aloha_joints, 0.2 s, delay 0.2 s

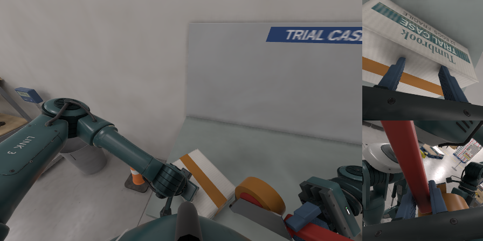R joints 20 99 -54 124 161 -79 13, 182 -239 269, -43 88 -19, 57 43 70, 22. L joints 88 17 -117 126 -136 66 -92, 330 -10 119, 34 -24 -91, 57 82 -1, 60. Torso joints 446. Base. Camera 115 3 607, 79 3 -62, 4 -100 0
[1.534, 0.303, -2.048, 2.205, -2.368, 1.148, -1.598, 0.54, 0.342, 1.725, -0.943, 2.161, 2.806, -1.380, 0.223, 0.20, 0.446, 0.000, 0.000, 0.000]

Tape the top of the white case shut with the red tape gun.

[1.662, 0.419, -1.995, 2.262, -2.204, 1.116, -1.712, 0.54, 0.417, 1.737, -0.854, 2.083, 2.766, -1.500, 0.147, 0.00, 0.446, 0.000, 0.000, 0.000]
